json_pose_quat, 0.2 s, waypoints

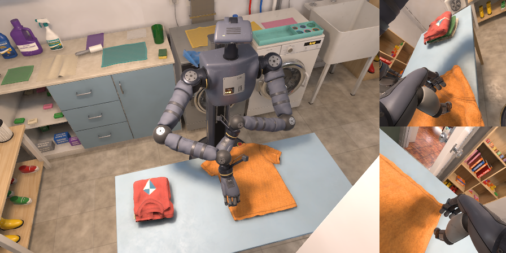R 614 -181 73, 0 0 -100, 100 2 0, 37, tips 15 21 124, 21 73 125, 4 73 125, -13 74 122, -28 75 109. L 373 -153 74, -2 4 -100, -51 86 4, 38, tips 15 -20 125, 21 -73 125, 4 -73 125, -13 -74 122, -27 -75 109. Base. Camera 1121 -456 1237, -65 13 -75, 26 96 -6
{"right": {"position": [0.614, -0.181, 0.073], "rotation": [0.002, -0.700, -0.715, 0.002], "gripper": 0.037, "thumb": [0.015, 0.021, 0.124], "index": [0.021, 0.073, 0.125], "middle": [0.004, 0.073, 0.125], "ring": [-0.013, 0.074, 0.122], "little": [-0.028, 0.075, 0.109]}, "left": {"position": [0.373, -0.153, 0.074], "rotation": [0.003, 0.267, -0.963, -0.019], "gripper": 0.038, "thumb": [0.015, -0.020, 0.125], "index": [0.021, -0.073, 0.125], "middle": [0.004, -0.073, 0.125], "ring": [-0.013, -0.074, 0.122], "little": [-0.027, -0.075, 0.109]}, "base": [0.000, 0.000, 0.000]}

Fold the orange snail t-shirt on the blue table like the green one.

{"right": {"position": [0.637, -0.184, 0.065], "rotation": [-0.001, -0.709, -0.706, 0.001], "index": [0.021, 0.072, 0.125], "middle": [0.004, 0.072, 0.125], "ring": [-0.013, 0.073, 0.122], "little": [-0.028, 0.076, 0.109]}, "left": {"position": [0.373, -0.177, 0.068], "rotation": [0.000, 0.259, -0.966, -0.010], "thumb": [0.015, -0.021, 0.125], "middle": [0.004, -0.072, 0.125], "ring": [-0.013, -0.073, 0.122]}}
